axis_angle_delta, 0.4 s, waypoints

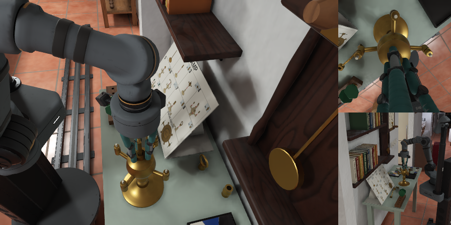R 492 14 211, 0 0 -100, 49 -87 0, 27. Base. Camera 617 -273 726, -13 65 -75, 97 25 5

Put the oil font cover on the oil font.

position: 0.0 0.0 -0.1; gripper: 1.6
